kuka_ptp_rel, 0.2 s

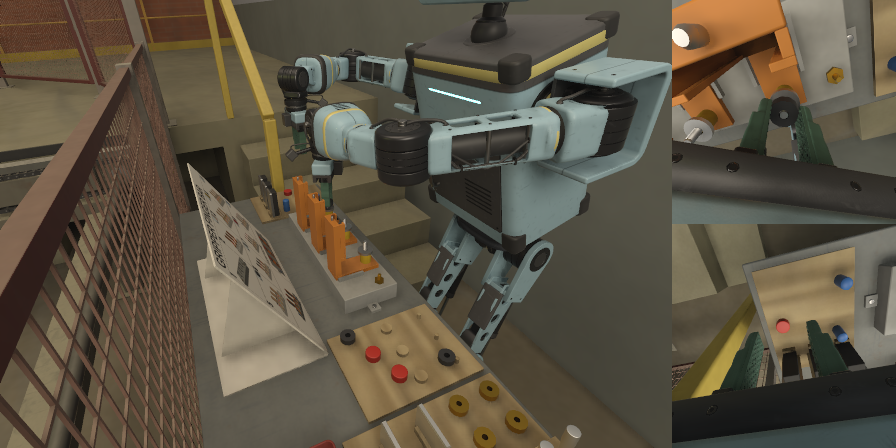R joints 117 84 -99 120 92 -91 35, 361 -425 161, -1 0 -100, 0 100 0, 47. L joints 100 -14 -92 76 85 -88 -122, 378 -163 100, 0 0 -100, -53 -85 0, 27. Torso joints 482. Base. Camera 683 643 546, -32 -79 -52, -92 40 -4

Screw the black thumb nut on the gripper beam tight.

L: PTP_REL {A1 0.75, A2 -0.34, A3 -0.91, A4 -0.54, A5 1.21, A6 0.54, A7 -25.31}
L: GRIP(0.3)
